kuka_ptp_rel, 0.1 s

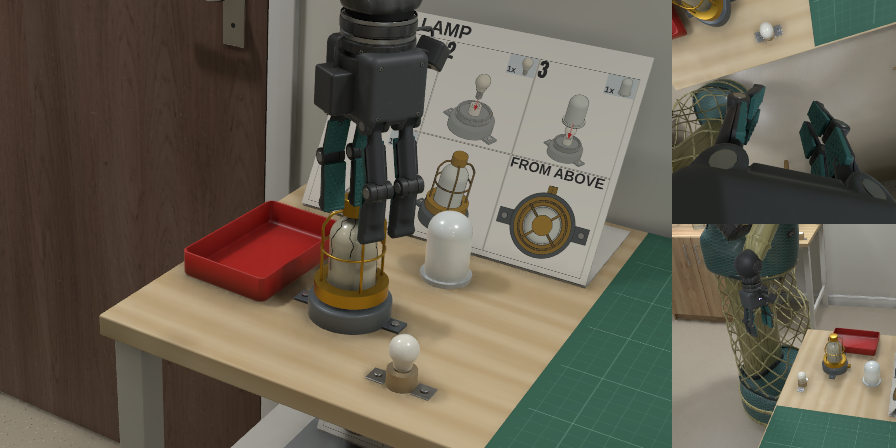R joints 134 -7 -55 125 -120 47 99, 476 -559 264, 0 0 -100, -19 -98 0, 58. Torso joints 717. Camera -116 -1219 678, 58 69 -44, 78 -63 5

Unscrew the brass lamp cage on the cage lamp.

PTP_REL {A1 -1.09, A2 -2.13, A3 1.25, A4 -0.09, A5 1.44, A6 0.33, A7 3.49}
